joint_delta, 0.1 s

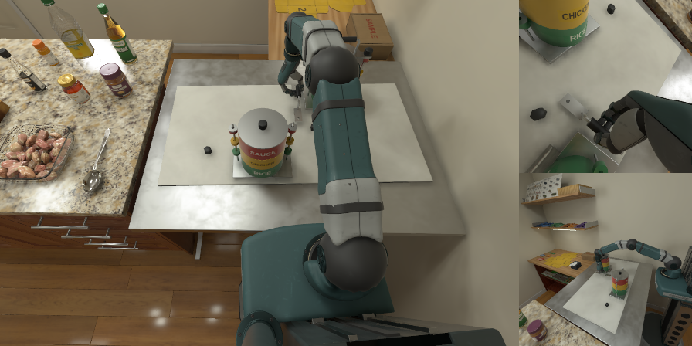R joints 0 62 52 66 -85, 699 -31 98, -5 -60 -80, 7 80 -60, 12, tips 15 35 123, 23 62 125, 7 62 125. Torso joints 712. Base. Head -4 62. Camera 4 168 764, 46 -3 -88, -7 -100 0

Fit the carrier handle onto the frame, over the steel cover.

R500494499508500488t502525490i499486495m499486494 B500500500
